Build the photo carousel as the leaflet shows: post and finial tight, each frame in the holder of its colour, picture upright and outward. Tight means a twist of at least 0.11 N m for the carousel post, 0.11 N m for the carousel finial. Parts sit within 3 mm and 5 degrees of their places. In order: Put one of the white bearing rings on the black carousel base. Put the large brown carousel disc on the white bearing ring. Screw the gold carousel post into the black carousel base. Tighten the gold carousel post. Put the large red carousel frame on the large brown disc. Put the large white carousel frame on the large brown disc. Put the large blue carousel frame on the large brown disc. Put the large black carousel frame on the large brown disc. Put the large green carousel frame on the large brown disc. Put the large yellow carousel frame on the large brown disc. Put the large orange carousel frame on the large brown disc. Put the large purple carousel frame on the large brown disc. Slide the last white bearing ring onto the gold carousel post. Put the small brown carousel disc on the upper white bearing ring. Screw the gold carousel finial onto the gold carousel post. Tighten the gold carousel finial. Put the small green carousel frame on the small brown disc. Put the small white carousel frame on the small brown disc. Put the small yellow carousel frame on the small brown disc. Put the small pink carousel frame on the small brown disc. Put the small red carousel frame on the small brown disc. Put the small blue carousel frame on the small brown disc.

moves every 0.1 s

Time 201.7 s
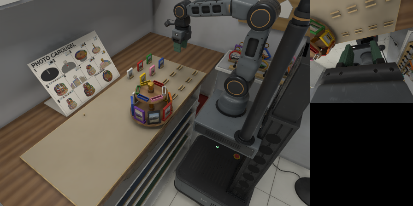C544 R530631495500600500559500581045e598569446

hold
hold
R499494502500499500500 B500500500
R497489504500496500481
R491492512500490500500
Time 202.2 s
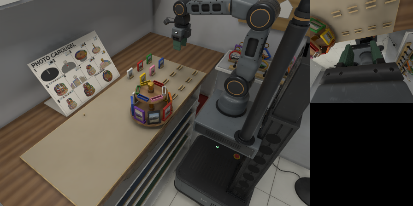C544 R529628496500600500555500583045e597569446

R485502520500484500500
R477514529500477500500
R473522536500471500500
R469528541500466500500
R467530543501464501500
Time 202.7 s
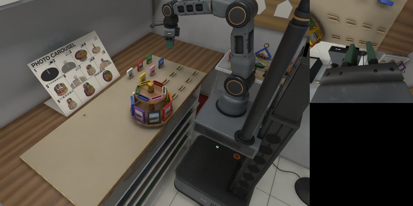C544 R516637513501600499510501600026e582572458

R466531544501463501500
R467530544501463500500
R467530545501463500500
R467530544501463501500
R466530544500463501500
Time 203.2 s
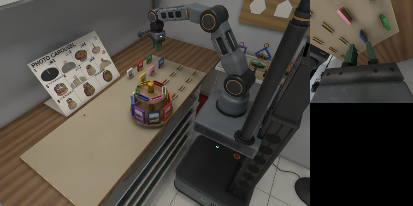C544 R498652535500600500446500584026e562585478

R466531543500464501500
R472532537501470501500
R479530529501476501500
R487525517501485501500
R493519508
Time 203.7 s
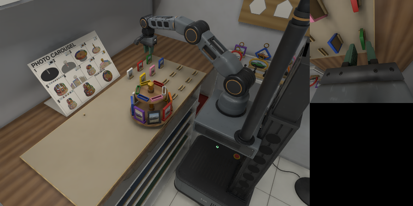C544 R487667550500600499416500554026e548607492

R498510502501498500500
hold
hold
hold
R501509501500502501500
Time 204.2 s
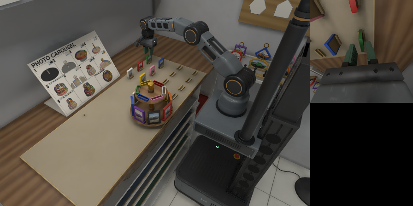C544 R486668550500600500415500553026e547609492

R502517503500503501500
R502521503
R501517501500501500474
R500511500
R500504500
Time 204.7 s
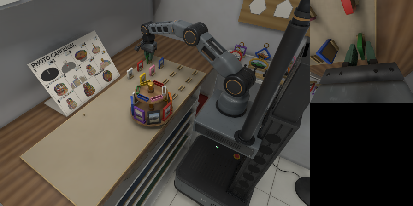C544 R487677551500600500417500556020e547610494

hold
hold
hold
R500499500
R500493500
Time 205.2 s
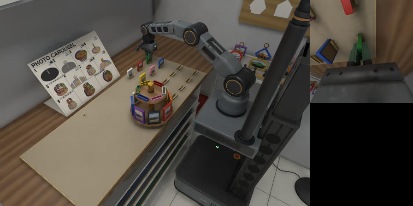C544 R487676551500600500417500556009e547610494

R500484498500501500500
R500473492500505500500
R499465484500511500500
R497462467500521500500
R495465452500530500500
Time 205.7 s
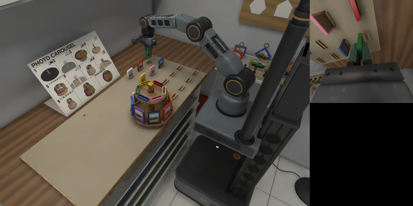C544 R486661541499600500431499573009e549602488

R495471441499536500500
R494476437499540500500
R494480435499542500500
R494481434499542500500
R494481434499542500500
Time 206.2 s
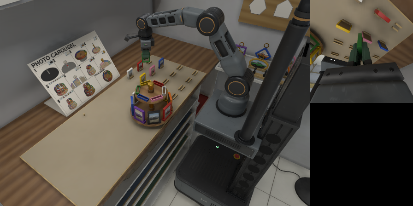C544 R484649508499600501496499600009e556585470

R494481434499542499500
R494482433498542499500
R493482433498542500500
R493482435499542500500
R494481434499542500500
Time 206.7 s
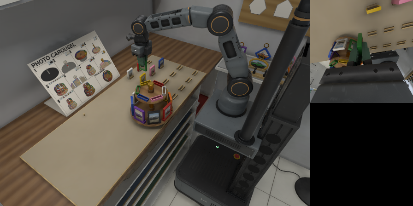C544 R481640474500600501566500575009e562578456

R494481434499542500500
R494482434499542500500
R493483437499540500500
R494484439499538500500
R495492449499532500500
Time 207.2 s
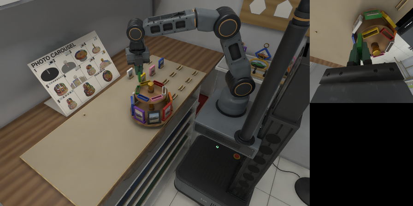C544 R479631442499600501599501514009e564577446

R496501461499525500500
R497510477499515500500
R499514489499507500500
R500511497
hold
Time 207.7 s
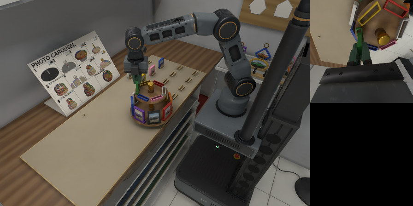C544 R478635433499600500600500495009e562578442

hold
R500500500
hold
R499502502
R499503504500501500500
R499504504
R500504502
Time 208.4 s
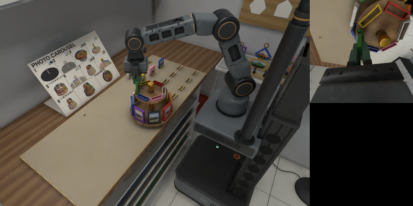C544 R478637434499600500600501494009e562578442

R500505501
R500506500
R500506500
R500506500
R500505500
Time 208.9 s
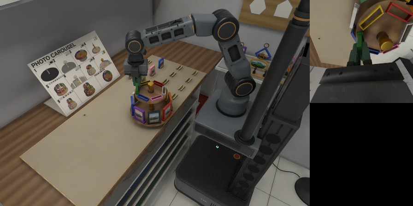C544 R478640435499600500600501494009e561578442

R500503500
R500501500
hold
hold
R500500500500500500518
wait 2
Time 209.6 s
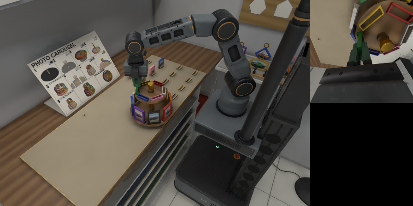C544 R478640434500600500600500494009e561578442

hold
hold
hold
R500498500
R500492500
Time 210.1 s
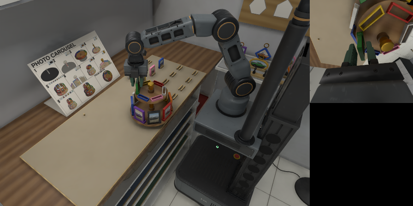C544 R478640434500600500600500494027e561578442

R500484501
R499476504500501500500
R498474509500502500500
R496482519500504500500
R493495531500506500500
